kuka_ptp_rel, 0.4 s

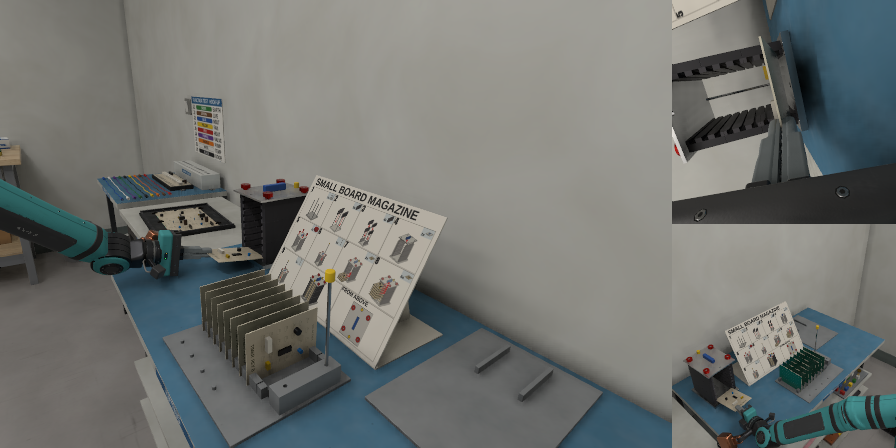R joints -13 1 130 49 -41 -127, 763 53 47, 94 -29 -17, -17 2 -99, 1. Base. Camera 268 -824 463, 72 61 -32, 66 -75 4

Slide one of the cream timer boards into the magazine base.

PTP_REL {A1 0.04, A2 -0.06, A3 -0.28, A4 1.29, A5 1.17, A6 -1.27}
GRIP(12.5)
